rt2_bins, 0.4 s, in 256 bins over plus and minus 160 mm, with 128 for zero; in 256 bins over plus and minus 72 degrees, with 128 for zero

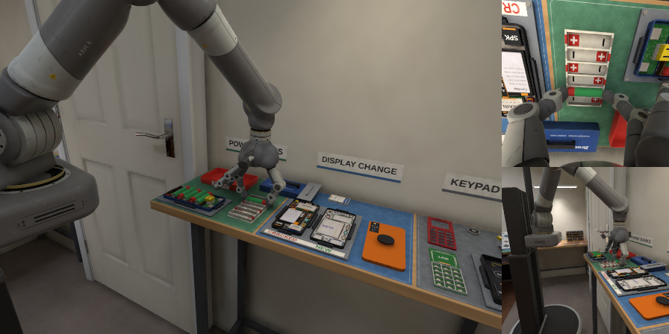R 525 -260 29, 0 2 -100, -16 99 2, 60, tips 0 -43 176, 30 124 158, 0 40 177, -30 117 164. Base. Camera -101 -705 406, 75 56 -35, 61 -79 2

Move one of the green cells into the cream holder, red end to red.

0 128 129 133 128 128 128 139 128 120 129 128 127 129 128 139 129 128 128 128 128 128 128
